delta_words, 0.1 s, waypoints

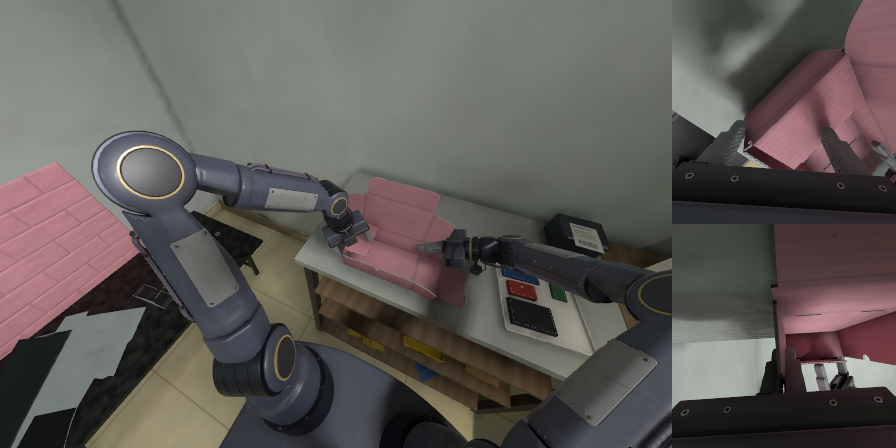R 267 569 417, -82 42 38, -41 2 -91, 2. L 54 547 401, 31 94 10, 89 -33 31, 89. Base. Camera 619, 0 75 67, 100 0 0

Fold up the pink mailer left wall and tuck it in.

R left 2 down 1 near 1 tipnear 1 ccw 1 close 2 L down 1 ccw 1 open 6 B500500500
